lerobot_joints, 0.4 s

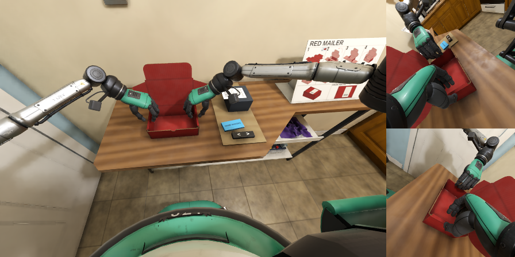R joints 97 43 -110 93 130 -42 -62, 481 -57 913, 0 10 -99, 2 99 10, 23, tips 14 28 124, 20 65 125, 4 65 125, -12 66 121, -28 68 109. L joints 61 50 -61 92 -78 70 121, 482 143 907, 0 -4 -100, 0 100 -4, 22, tips 15 -28 124, 21 -66 125, 4 -65 125, -12 -66 122, -28 -68 109. Torso joints 282. Base. Head -6 49. Camera 113 -8 1327, 58 -6 -81, -10 -100 1
{"right_j1.pos": 97.4, "right_j2.pos": 42.6, "right_j3.pos": -110.5, "right_j4.pos": 92.7, "right_j5.pos": 130.1, "right_j6.pos": -42.5, "right_j7.pos": -61.6, "right_grip.pos": 24, "right_thumb_x.pos": 14.5, "right_thumb_y.pos": 27.6, "right_thumb_z.pos": 124.5, "right_index_x.pos": 20.5, "right_index_y.pos": 65.2, "right_index_z.pos": 125.5, "right_middle_x.pos": 3.8, "right_middle_y.pos": 65.3, "right_middle_z.pos": 125.2, "right_ring_x.pos": -12.3, "right_ring_y.pos": 66.2, "right_ring_z.pos": 121.3, "right_little_x.pos": -27.8, "right_little_y.pos": 68.0, "right_little_z.pos": 109.4, "left_j1.pos": 60.9, "left_j2.pos": 49.5, "left_j3.pos": -61.3, "left_j4.pos": 91.7, "left_j5.pos": -78.5, "left_j6.pos": 69.9, "left_j7.pos": 121.0, "left_grip.pos": 23, "left_thumb_x.pos": 14.6, "left_thumb_y.pos": -27.9, "left_thumb_z.pos": 124.0, "left_index_x.pos": 21.1, "left_index_y.pos": -65.5, "left_index_z.pos": 125.1, "left_middle_x.pos": 4.3, "left_middle_y.pos": -65.2, "left_middle_z.pos": 125.2, "left_ring_x.pos": -12.2, "left_ring_y.pos": -66.2, "left_ring_z.pos": 121.8, "left_little_x.pos": -27.5, "left_little_y.pos": -68.1, "left_little_z.pos": 109.3, "t1.pos": 282.1, "forward.pos": 0.0, "left.pos": 0.0, "turn_left.pos": 0.0, "pan.pos": -5.6, "tilt.pos": 49.3}

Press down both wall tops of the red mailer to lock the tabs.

{"right_j1.pos": 97.4, "right_j2.pos": 42.6, "right_j3.pos": -110.5, "right_j4.pos": 92.7, "right_j5.pos": 130.1, "right_j6.pos": -42.5, "right_j7.pos": -61.6, "right_grip.pos": 23, "right_thumb_x.pos": 14.5, "right_thumb_y.pos": 27.7, "right_thumb_z.pos": 124.5, "right_index_x.pos": 20.5, "right_index_y.pos": 65.1, "right_index_z.pos": 125.5, "right_middle_x.pos": 3.8, "right_middle_y.pos": 64.7, "right_middle_z.pos": 125.7, "right_ring_x.pos": -12.2, "right_ring_y.pos": 65.4, "right_ring_z.pos": 121.5, "right_little_x.pos": -27.8, "right_little_y.pos": 68.1, "right_little_z.pos": 109.4, "left_j1.pos": 59.6, "left_j2.pos": 50.4, "left_j3.pos": -59.6, "left_j4.pos": 91.4, "left_j5.pos": -75.2, "left_j6.pos": 69.3, "left_j7.pos": 118.8, "left_grip.pos": 24, "left_thumb_x.pos": 14.4, "left_thumb_y.pos": -28.0, "left_thumb_z.pos": 124.0, "left_index_x.pos": 21.1, "left_index_y.pos": -65.5, "left_index_z.pos": 125.1, "left_middle_x.pos": 4.4, "left_middle_y.pos": -66.1, "left_middle_z.pos": 125.2, "left_ring_x.pos": -12.2, "left_ring_y.pos": -65.4, "left_ring_z.pos": 121.1, "left_little_x.pos": -27.6, "left_little_y.pos": -68.1, "left_little_z.pos": 109.3, "t1.pos": 282.1, "forward.pos": 0.0, "left.pos": 0.0, "turn_left.pos": 0.0, "pan.pos": -5.6, "tilt.pos": 49.3}
